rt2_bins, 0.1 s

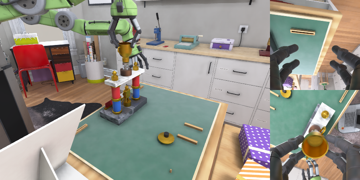R 592 -110 313, 0 0 -100, -100 9 0, 42, tips 18 -29 146, 18 29 147, -18 29 146, -18 -28 146. L 670 151 113, 38 -20 -90, 48 88 0, 68, tips 18 42 146, 18 -42 146, -18 -42 147, -18 42 146. Base. Camera 621 -734 424, 1 90 -45, 100 -2 -1

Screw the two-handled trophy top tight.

0 128 128 128 128 128 104 207 128 130 127 128 125 127 128 125 127 128 131 127 128 128 128 128 128 128 118 128 128 128 128 128 128 128 128 128 128 128 128 128 128 128
